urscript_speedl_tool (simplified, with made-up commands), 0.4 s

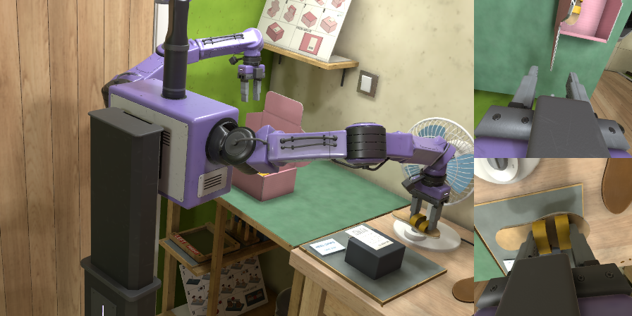R 596 717 1392, 5 100 4, 62 0 -79, 50. L 108 593 2023, 7 99 -12, -76 -3 -64, 47. Base. Camera 864, 4 38 92, 100 -10 0

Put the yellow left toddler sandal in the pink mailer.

right: speedl(in_tool([-0.029, -0.133, -0.010, 0.00, 0.00, 0.00]), a=5)
right: rq_move(147)
left: speedl(in_tool([0.000, 0.000, 0.000, 0.00, 0.00, 0.00]), a=5)
left: rq_move(127)
set_base([0.000, 0.000, 0.000])
